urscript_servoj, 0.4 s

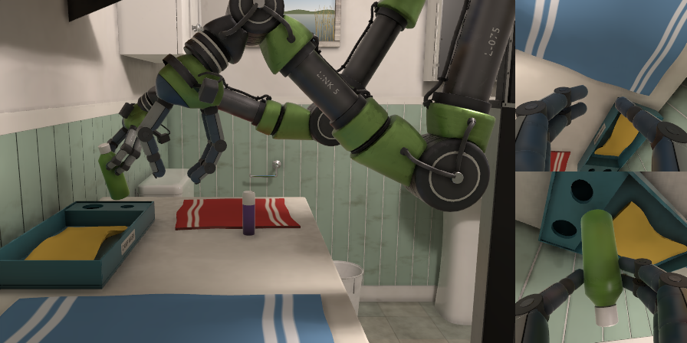R joints -6 23 88 -22 -62 -108, 746 -150 151, 48 33 -81, -61 79 -4, 35, tips 0 -26 144, 12 27 146, -12 26 146. L joints 0 6 130 -13 -87 -164, 530 248 208, 17 0 -99, 92 35 16, 33, tips 0 26 146, 12 -24 147, -12 -24 147. Torso joints 698. Base. Camera 416 910 318, 1 -99 -17, -100 -1 0
servoj([-0.1012, 0.4034, 1.5441, -0.3779, -1.0853, -1.8840]) # right
rq_move(183) # right
set_thumb([0.000, -0.026, 0.144]) # right
set_index([0.012, 0.027, 0.146]) # right
set_middle([-0.012, 0.026, 0.146]) # right
servoj([0.0063, 0.1009, 2.2610, -0.2222, -1.5212, -2.8543]) # left
rq_move(188) # left
set_thumb([0.000, 0.026, 0.146]) # left
set_index([0.012, -0.024, 0.147]) # left
set_middle([-0.012, -0.024, 0.147]) # left
set_torso([0.698])
set_base([0.000, 0.000, 0.0000])

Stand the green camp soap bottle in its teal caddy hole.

servoj([0.0121, 0.4378, 1.3523, -0.2795, -0.7333, -1.6906]) # right
rq_move(213) # right
set_thumb([0.000, -0.002, 0.135]) # right
set_index([0.012, 0.006, 0.139]) # right
set_middle([-0.012, 0.006, 0.140]) # right
set_base([0.000, 0.000, -0.0002])
